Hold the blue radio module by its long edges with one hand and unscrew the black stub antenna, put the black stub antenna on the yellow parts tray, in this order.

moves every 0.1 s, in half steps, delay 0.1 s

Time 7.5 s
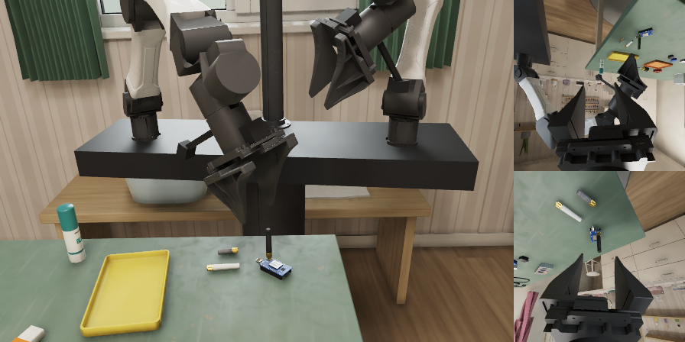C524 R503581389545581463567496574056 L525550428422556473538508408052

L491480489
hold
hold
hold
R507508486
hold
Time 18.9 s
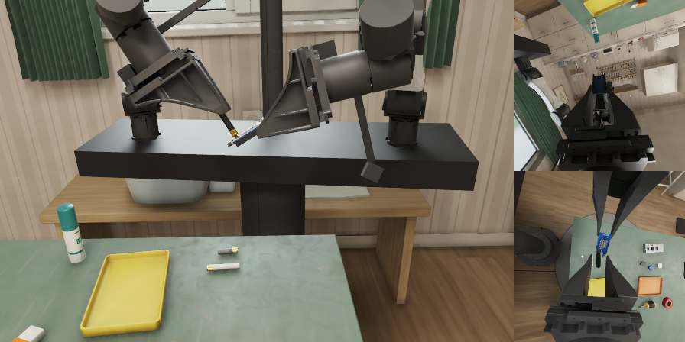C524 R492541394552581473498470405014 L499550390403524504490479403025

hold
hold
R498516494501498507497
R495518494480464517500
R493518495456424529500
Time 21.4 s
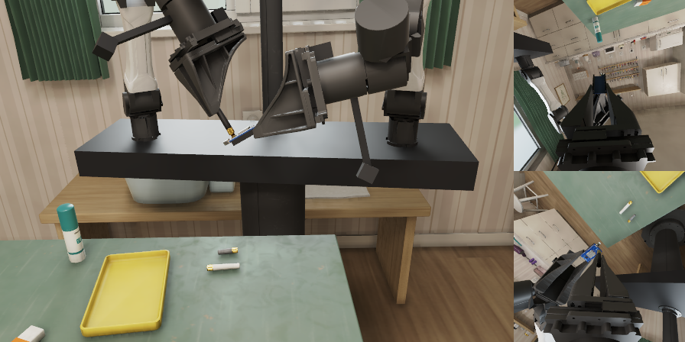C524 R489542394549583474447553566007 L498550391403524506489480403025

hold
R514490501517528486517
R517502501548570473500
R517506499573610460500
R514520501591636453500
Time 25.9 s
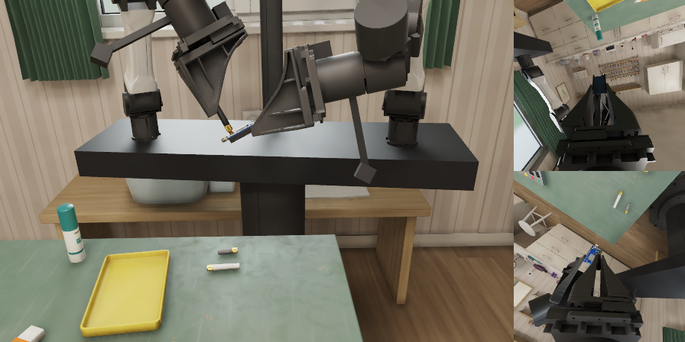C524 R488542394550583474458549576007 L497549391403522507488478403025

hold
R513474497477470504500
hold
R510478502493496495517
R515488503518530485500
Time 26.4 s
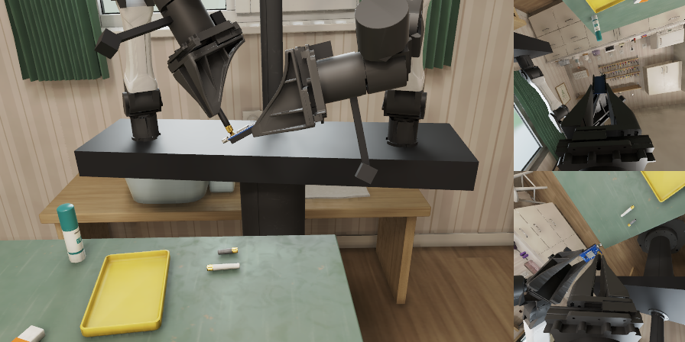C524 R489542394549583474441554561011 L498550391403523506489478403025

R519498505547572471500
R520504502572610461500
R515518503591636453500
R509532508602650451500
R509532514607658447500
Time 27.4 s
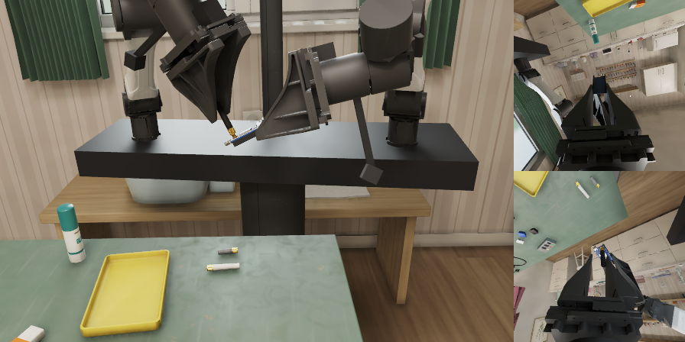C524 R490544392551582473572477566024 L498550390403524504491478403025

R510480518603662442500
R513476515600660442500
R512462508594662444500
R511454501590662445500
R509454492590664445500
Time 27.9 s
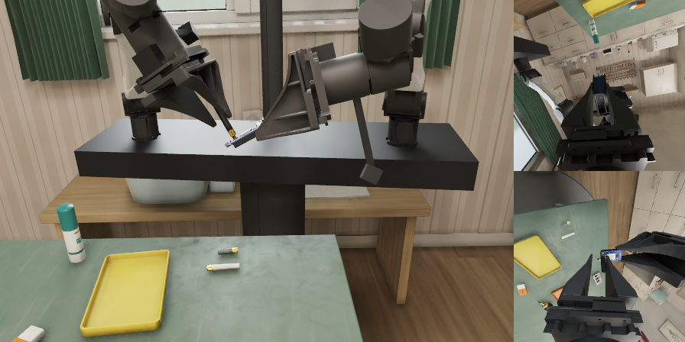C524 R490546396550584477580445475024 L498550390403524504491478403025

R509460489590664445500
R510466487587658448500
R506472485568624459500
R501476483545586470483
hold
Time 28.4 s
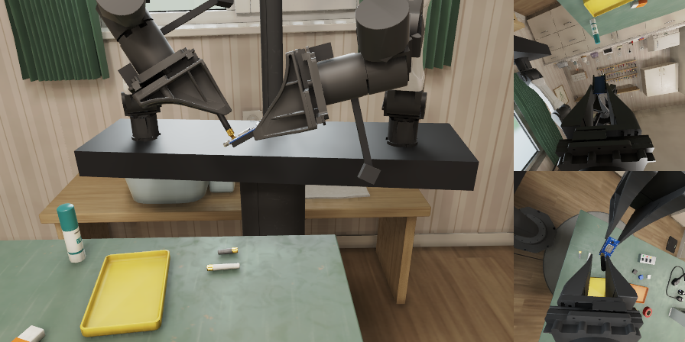C524 R492543397551582476514464408024 L498550390403524504491478403025

R499484490512528490500
hold
R497488500499502498500
R499496498478466511500
R502504499455424524500
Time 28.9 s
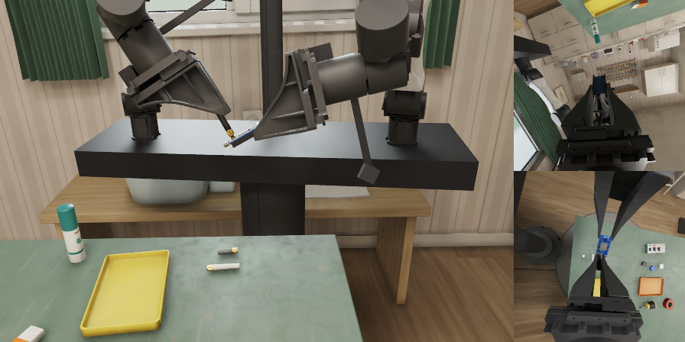C524 R492543395552582475499471404007 L498550390403524504490479403025

R502508496431386537500
R500510494417362544500
R497510497406348547500
R492508499401342549500
R489506499398338549500
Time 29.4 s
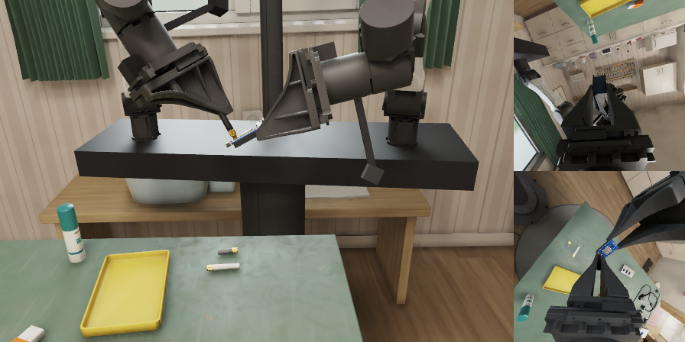C524 R493543395551583477558447438007 L498550389403524503492477403025

R487502497398336549500
R487496497398334549500
R487490497398334549500
R490480498395334549500
R491470495392334546500
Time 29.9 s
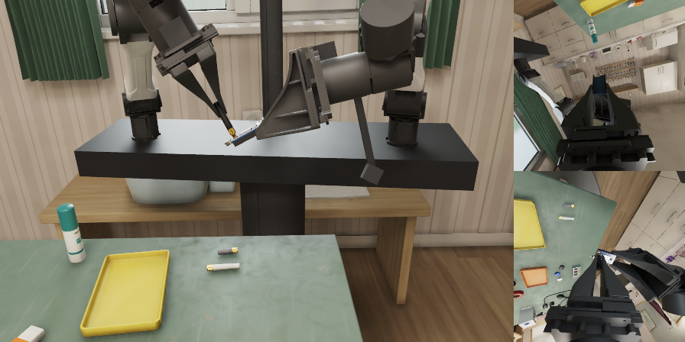C524 R491544395549584476582466546007 L498550390403523504491477403025

R493464495391332547500
R495458494389332546500
R501454492388332544500
R505452488388332544500
R508452485388332544500
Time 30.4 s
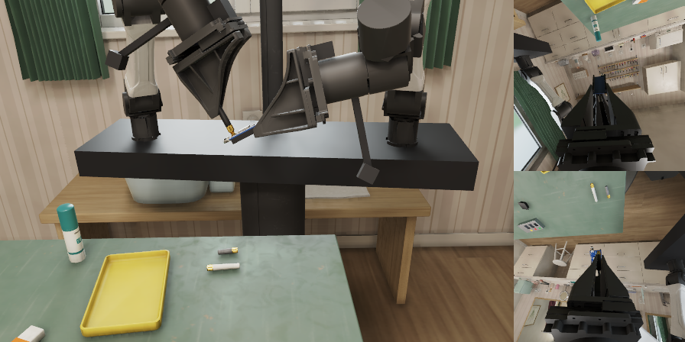C524 R489545396548584476519516597007 L498550391403522506489478403025

R508454485393340543500
R510458487413374534500
R509464489440412522500
hold
hold
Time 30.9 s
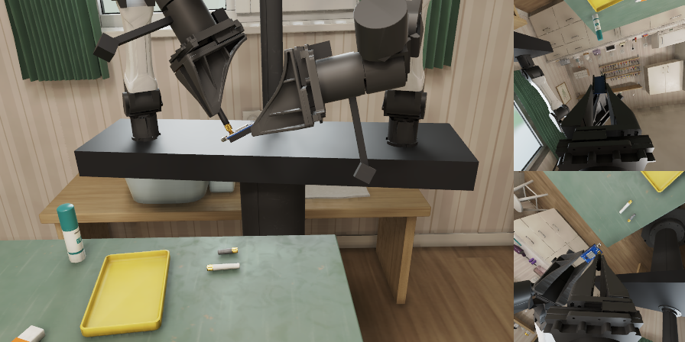C524 R489542394550583474447552566007 L497550392403522507488478403025

R514486498513522487517
R518498500545568473500
R517504499572610461500
R516518500589636454500
R512532508602650451500
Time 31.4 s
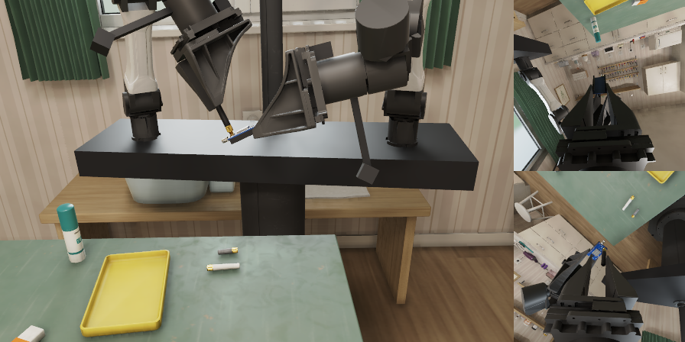C524 R490539392551582473466548581024 L498550390403523505490478403025

R510530515607658450500
R507524520610662447500
R502524522611662449500
R499528524614664449500
R502528524617664449500
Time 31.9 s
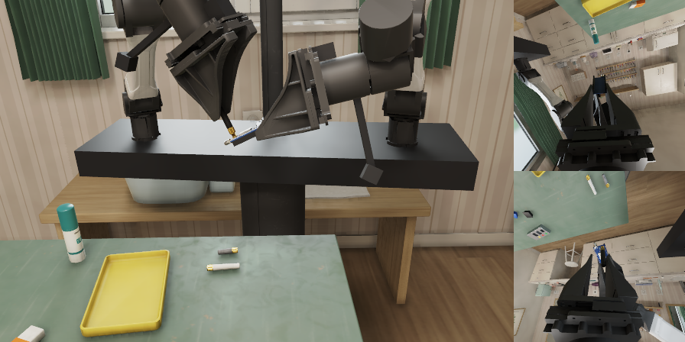C524 R490543391551581472559490580024 L498550390403524504491478403025

R506508523611662446500
R511480517603662442500
R510472512600662442500
R511466507596664443500
R507458499592664444500
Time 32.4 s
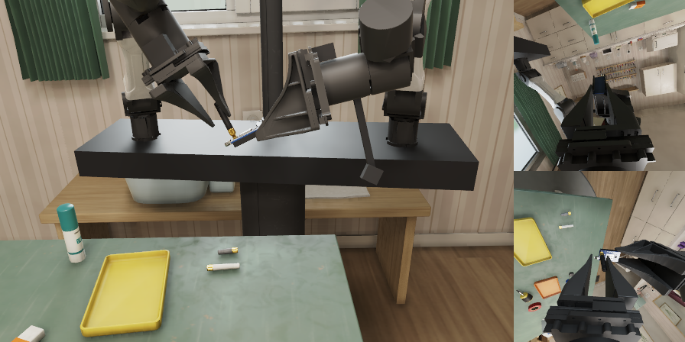C524 R490546395550583478583446486024 L498550390403524504491478403025

R506458492590666445500
R505460488590666445500
R506464485587658448500
R503472485568626459500
R499478483547586471483
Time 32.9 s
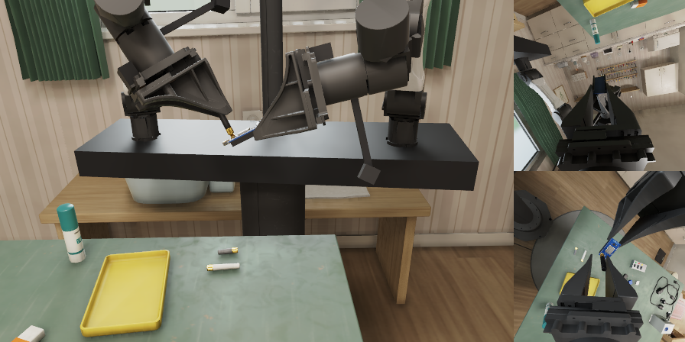C524 R491543397551582476520461410024 L498550390403524504490478403025

hold
hold
R497488497506516495500
R496490498499504498500
R502496499478466511497
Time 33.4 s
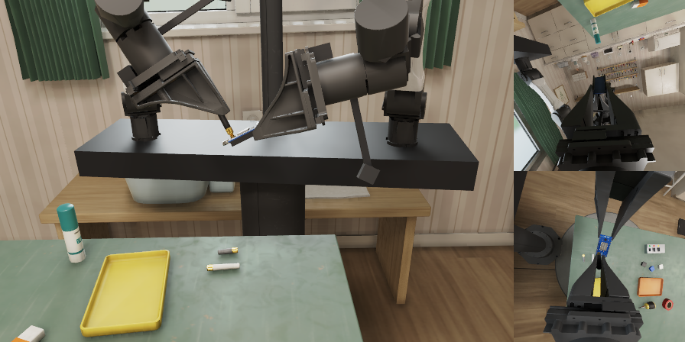C524 R492543395552582475499471404008 L498550390403524504490479403025

R503504497455426524500
R505508496431388537500
R502510493415362545500
R496510495405348548500
R492510499401340549500
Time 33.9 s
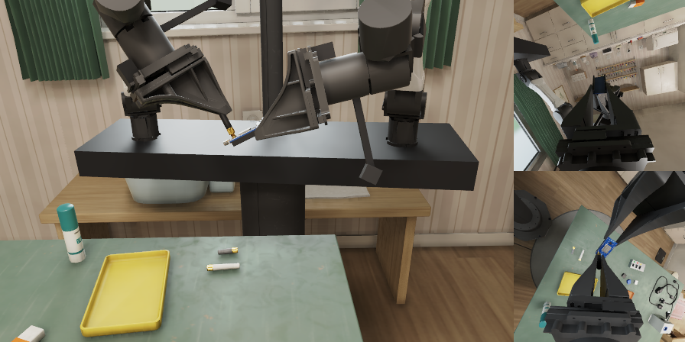C524 R492543395551583477543452424007 L498550389403523503491477403025

R489506499398336549500
R489502499398334549500
R489496499395332549500
R490490498395332549500
R490476498394332547500
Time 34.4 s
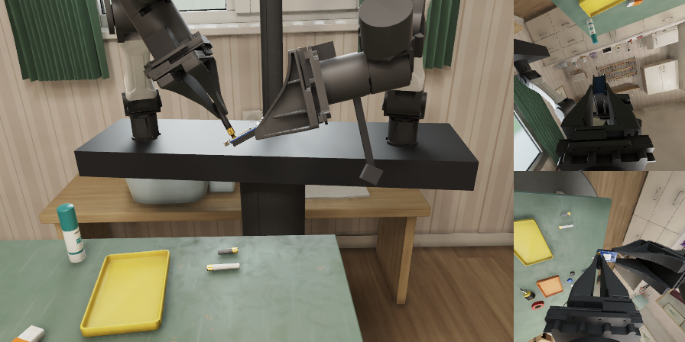C524 R491544395549584476587454517007 L498550389403523504490475404025

R492466494392334546500
R495460494391334544500
R496454495389332546500
R499448493388332544500
R504446489387330543500
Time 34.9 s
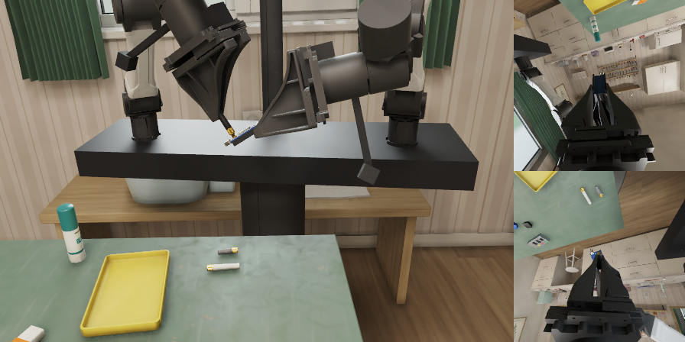C524 R489545396548585477529510595007 L498550391403522506489478403025

R507448486388332541500
R507448486393338540500
R509452489414372531500
R509458492439412520500
R510464497462446511500
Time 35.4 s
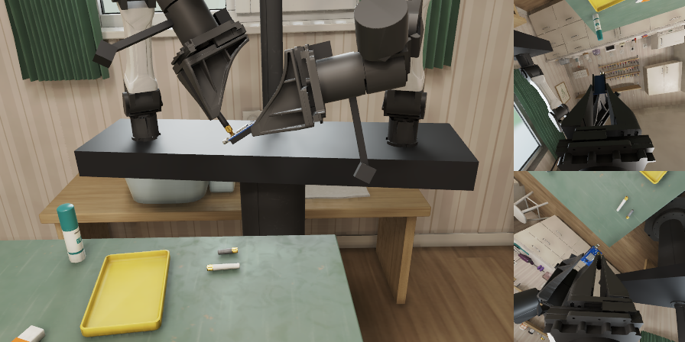C524 R489543394549583474453550573007 L497550392403522507488480403025

hold
hold
R513480503516528484517
R518492503547570471500
R517498501570610459500
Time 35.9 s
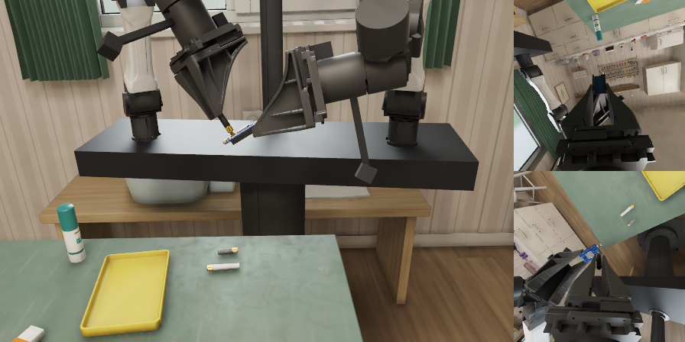C524 R489542394549583474444553564022 L498550391403523506489480403025

R514514501591638453500
R511532509602650451500
R509530514608658449500
R507524520610662447500
R502524522613664447500
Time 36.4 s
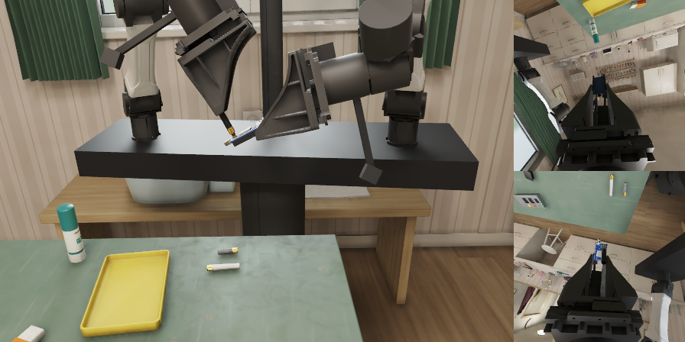C524 R491541390552580471527516595024 L498550390403524504491479403025

R499530524615664451500
R501528523617662449500
R505510522611660446500
R508482519603660442500
R512470514599662443500
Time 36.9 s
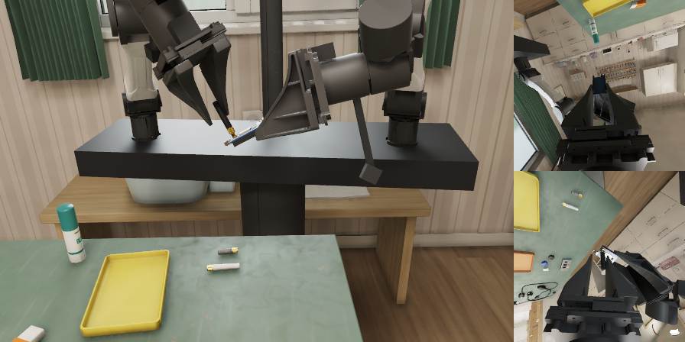C524 R489545392550583474584461539024 L498550390403524504491479403025

R512460508593664443500
R510454499590664445500
R508456494589666444500
R508460488589664444500
R508468488586658447500
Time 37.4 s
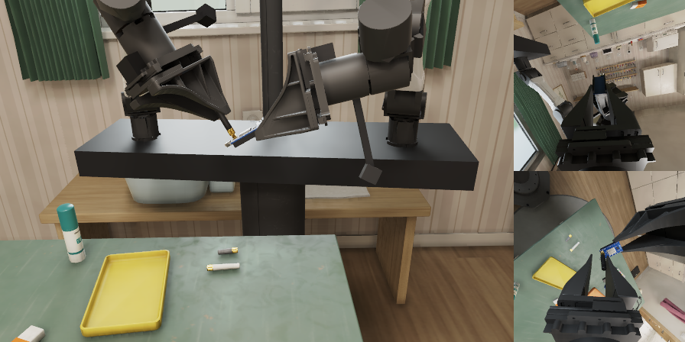C524 R490545397550583476551449431024 L498550390403524504491479403025

R504472486569624458500
R500478484547586471483
hold
hold
hold
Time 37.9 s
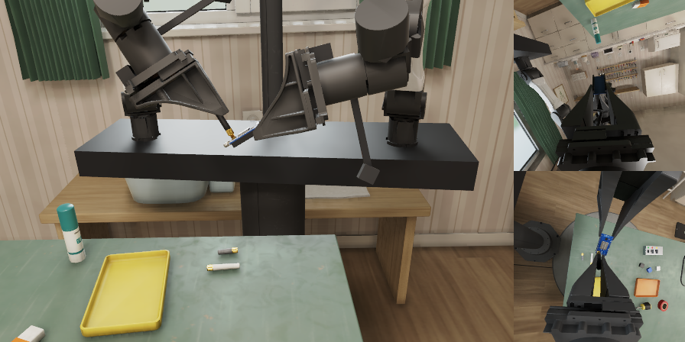C524 R491543395551582475502469405008 L498550391403524504490479403025

R497488500497504497500
R502494499478466511497
R506502498455426524500
R506504498431386537500
R503506495415362542500
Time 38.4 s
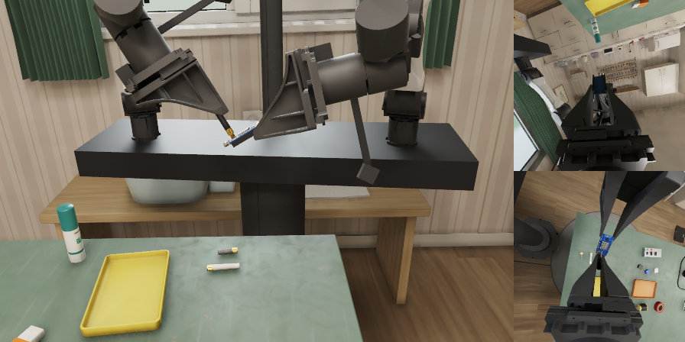C524 R491543395551583476514464408007 L498550390403524504490479403025

R497508497406348547500
R493506501401342549500
R490506501398338549500
R489502499398336549500
R489496499399334548500
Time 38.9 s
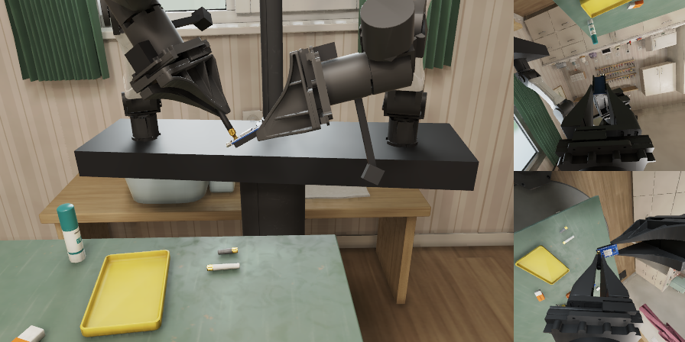C524 R492544395550583475583446486007 L499550389403523503491477403025

R490490498398334549500
R490480498395334549500
R492470496394334547500
R493464495391334547500
R496460495391334547500
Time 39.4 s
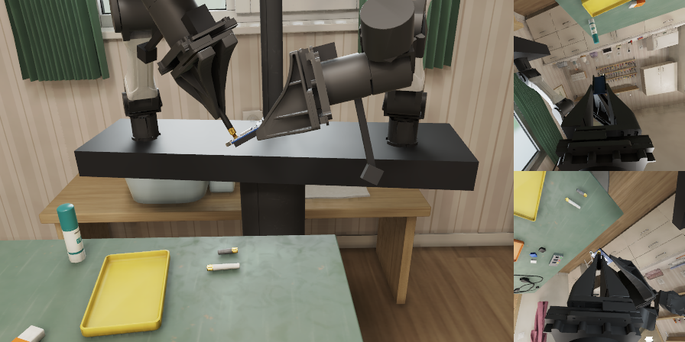C524 R490544395549583476567481572007 L498550390403523504490478403025

R499458493389332546500
R504454489389332546500
R507456486388332544500
R508456485393340543500
R509458489415374532500
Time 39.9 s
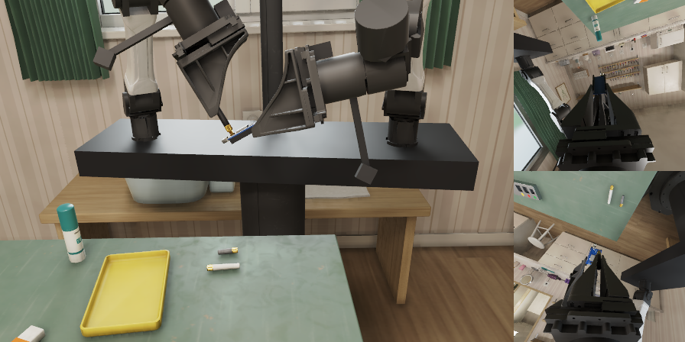C524 R488543395550583475473542586007 L497550391403522507488478403025

R511464491440414522500
hold
hold
R514484498513522487517
R518496500545568473500
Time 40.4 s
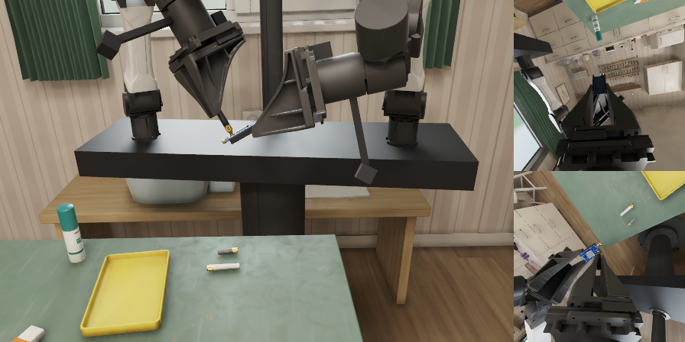C524 R489542394549583475443553562011 L498550391403523506489478403025

R517500499569610461500
R516516500589636454500
R512530508602650451500
R512528514605656448500
R510524521608660449500
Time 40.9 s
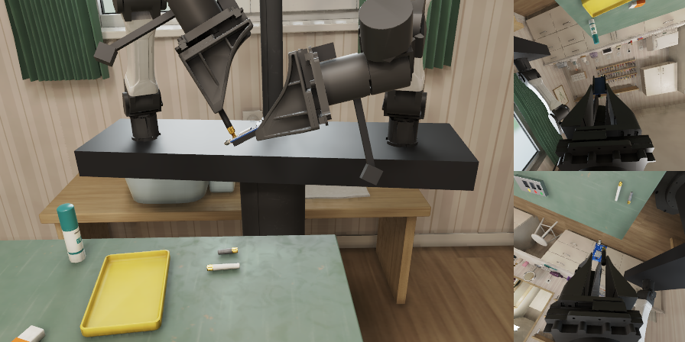C524 R490541391551581472501532595024 L498550390403524504491478403025

R505522522611662449500
R501526523614662449500
R501532523617662449500
R502514524613660447500
R508480519602660444500
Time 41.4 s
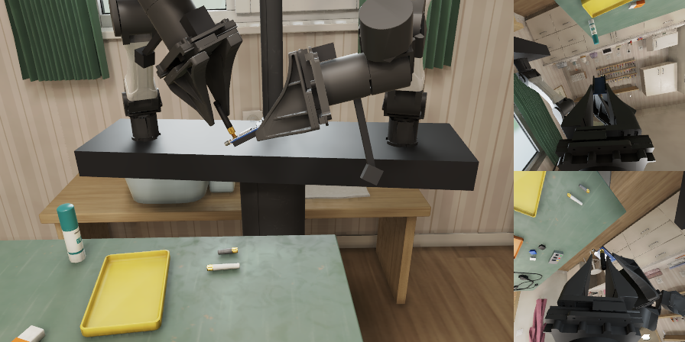C524 R489545392550582474581466548024 L498550390403524504491478403025

R512472514599662443500
R511464509596664443500
R510454499589666444500
R508454494589666444500
R508460488589664444500
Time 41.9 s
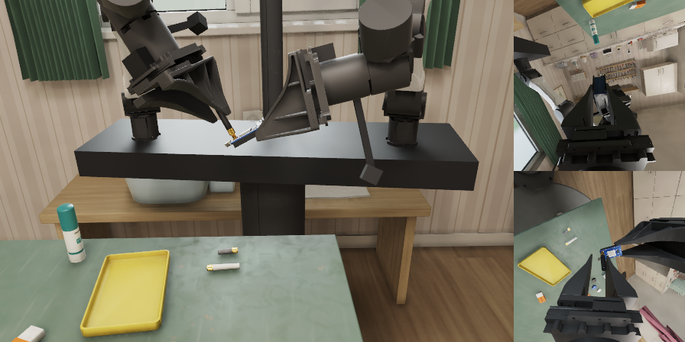C524 R490546396550584477571446455024 L498550390403524504491478403025

R508466485586658447500
R504472483566624458500
R501478483545586470483
hold
R498484488512528490500
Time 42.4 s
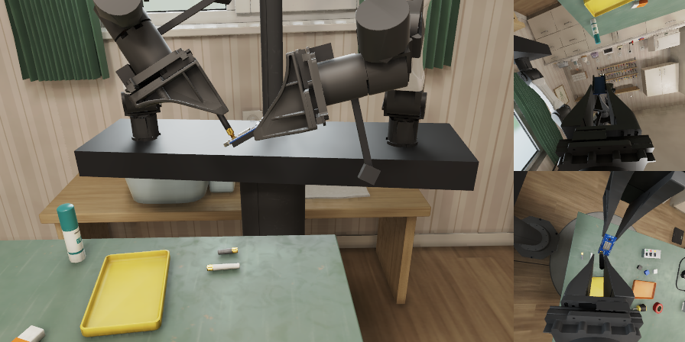C524 R491543395552582474506467406009 L498551391403524505490479403025

hold
R497488500499502498500
R502496499478466511497
R506502498455424524500
R507506496433386538500
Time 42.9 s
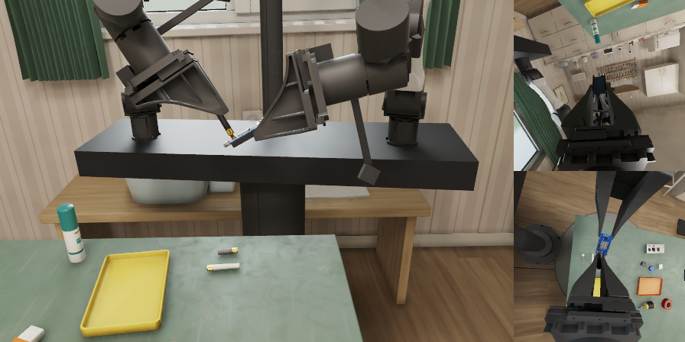C524 R491543395551582475508467406007 L498550390403524505490479403025

R505508493415362545500
R497508497406348547500
R491508502401340549500
R490506501398336549500
R488502502398334549500
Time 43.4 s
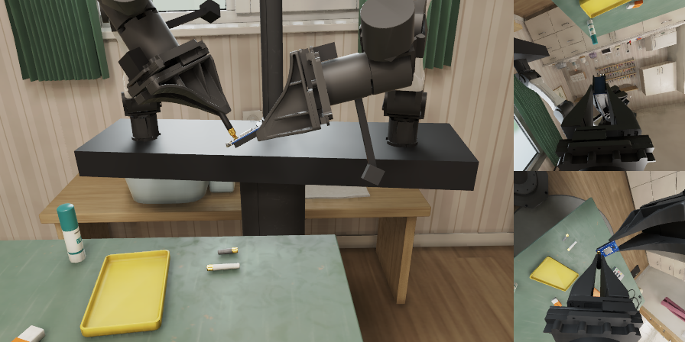C524 R492543394550583476570445455007 L499550389403524503492477403025

R490496501398334549500
R490490501398334549500
R489482499395334549500
R492470496394334547500
R493464495391332547500
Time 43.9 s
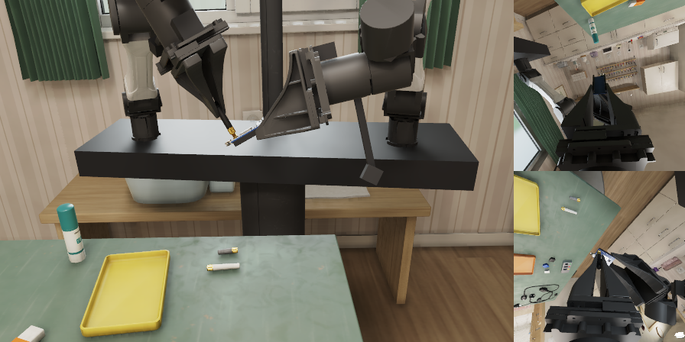C524 R491544395549584476578471556007 L498550390403523504490477403025

R495456494389332546500
R499454493389332546500
R504452489390332543500
R507450486390334543500
R507452486393340540500
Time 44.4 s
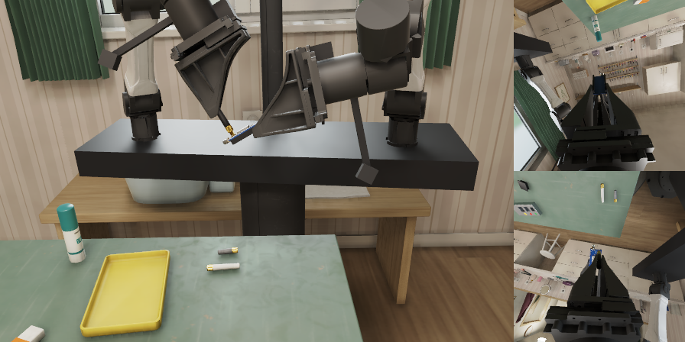C524 R489544395549584476491532594007 L498550391403523506489479403025

R508454488414374531500
R509460492439412520500
hold
R510468497477470504500
hold
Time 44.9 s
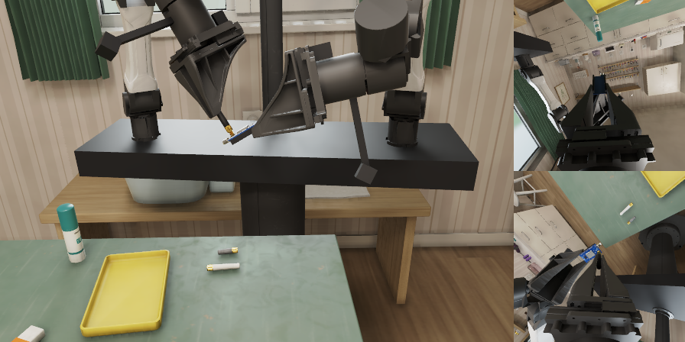C524 R489542394549583474443553563007 L498550391403523506489480403025

hold
R513482503517530483517
R518494503547572471500
R517500501573612460500
R514514498591638453500
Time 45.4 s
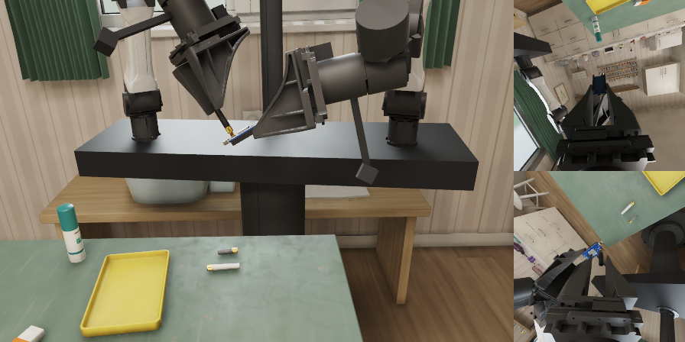C524 R490539393551582473459551576025 L498550391403523505490479403025

R511532507602652451500
R509530514607658447500
R508524519610662447500
R504522523613662447500
R502528524615664451500
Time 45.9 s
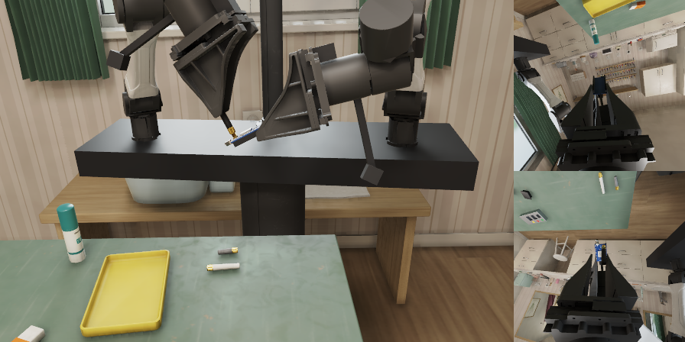C524 R491541390552580471536510593024 L498550390403524504491479403025

R501534526618662451500
R505514525613662447500
R510482518602662444500
R512468511597662442500
R509460505592662444500
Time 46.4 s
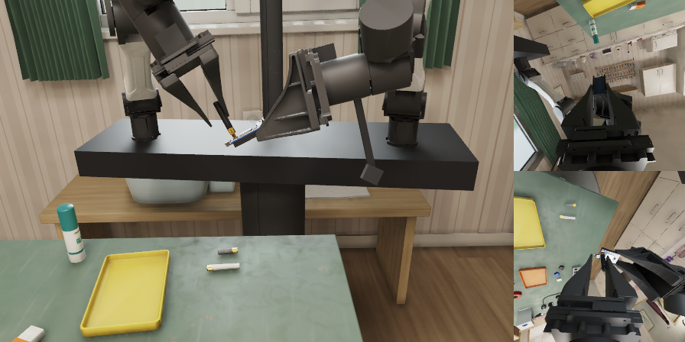C524 R489547394549584477587454517024 L499550390403524504491479403025

R507452496589664444500
R506456492587664445500
R507460489589664444500
R508466488587658448500
R506472485568624459500
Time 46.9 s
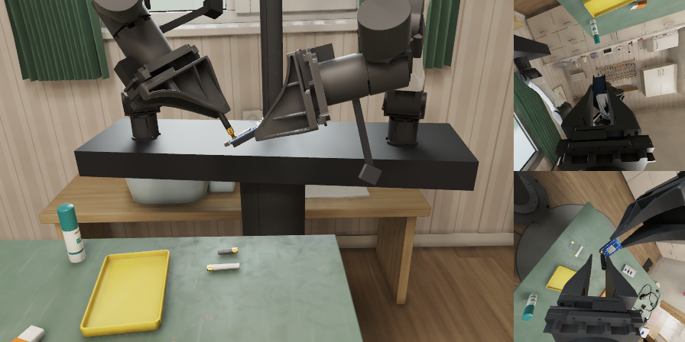C524 R490544397551583476543452424024 L498550390403524504491479403025

R501478483547586471483
hold
hold
hold
R497488500496504498500
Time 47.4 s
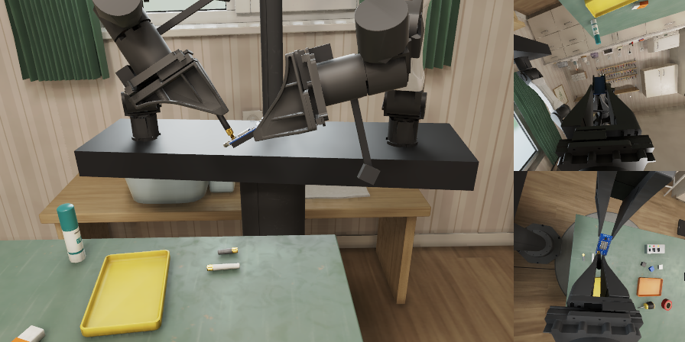C524 R491543395552582475500471404008 L498551390403524504491480403025

R502494499476466512497
R506502498454426526500
R505504496431388537500
R502506493415362545500
R497508497406348547500
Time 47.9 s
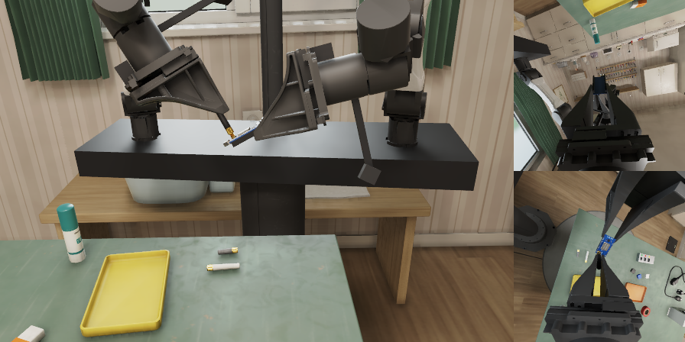C524 R492543395551583476528458414007 L498550390403524504491478403025

R492508499401340549500
R490506501398336549500
R489504499398334549500
R489498499398334549500
R489492499398334549500
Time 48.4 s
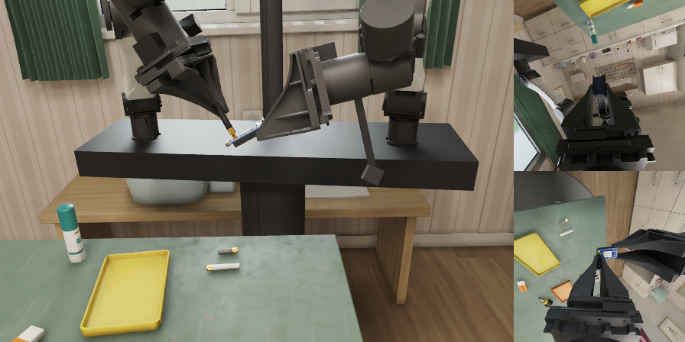C524 R492543395550583475585448496007 L498550389403523503491476403025

R490482498396334548500
R492470496394334547500
R493464495391334547500
R495458497389332546500
R499454493388332544500
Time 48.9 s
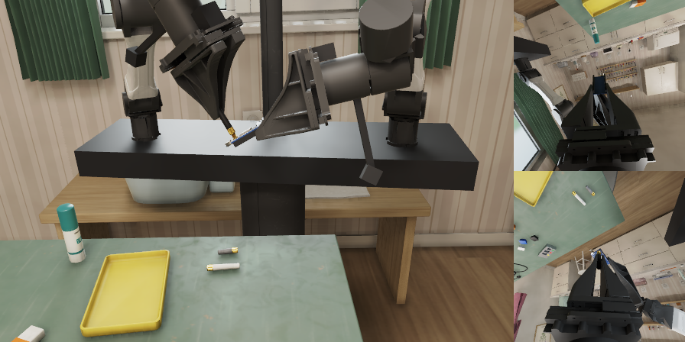C524 R490545395549584476554492584007 L498550390403523505490478403025

R504454486388332544500
R505464478387334545500
R504472473392342546500
R507476474413376536500
R511474475437414524500
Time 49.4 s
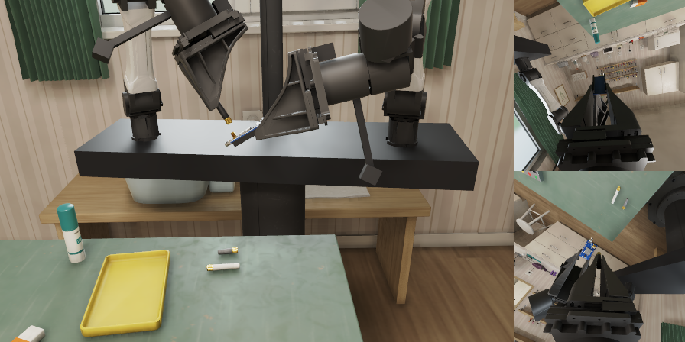C524 R488542397550583476465545582007 L498550390403523505490478403025

hold
hold
R487454506489494499500
R466446518505512496500 L504514502
R451474510516540497500 L521506503503496497500
